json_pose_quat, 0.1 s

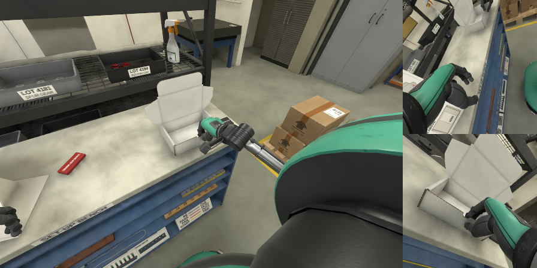R 454 -308 248, 37 -2 -93, 93 -4 37, 0, tips 16 40 123, 25 51 125, 7 52 125, -10 41 57, -22 41 52. L 357 241 328, 0 0 -100, -65 76 0, 37, tips 15 -21 125, 24 -73 125, 6 -73 125, -10 -40 66, -22 -39 59. Base. Head -33 42. Camera 93 -46 702, 59 -41 -70, -55 -84 3
{"right": {"position": [0.454, -0.308, 0.248], "rotation": [0.140, 0.709, 0.679, 0.128], "gripper": 0.000, "thumb": [0.016, 0.040, 0.123], "index": [0.025, 0.051, 0.125], "middle": [0.007, 0.052, 0.125], "ring": [-0.010, 0.041, 0.057], "little": [-0.022, 0.041, 0.052]}, "left": {"position": [0.357, 0.241, 0.328], "rotation": [0.001, 0.344, -0.939, -0.002], "gripper": 0.037, "thumb": [0.015, -0.021, 0.125], "index": [0.024, -0.073, 0.125], "middle": [0.006, -0.073, 0.125], "ring": [-0.010, -0.040, 0.066], "little": [-0.022, -0.039, 0.059]}, "base": [0.000, 0.000, 0.000], "head": [-0.581, 0.733]}

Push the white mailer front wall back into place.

{"right": {"position": [0.448, -0.280, 0.248], "rotation": [0.138, 0.705, 0.683, 0.130], "thumb": [0.020, 0.075, 0.104], "index": [0.018, 0.033, 0.115], "middle": [0.004, 0.034, 0.114], "ring": [-0.011, 0.042, 0.057], "little": [-0.021, 0.041, 0.052]}, "left": {"thumb": [0.015, -0.021, 0.124], "index": [0.024, -0.074, 0.126], "ring": [-0.010, -0.040, 0.067], "little": [-0.021, -0.039, 0.059]}, "head": [-0.580, 0.733]}
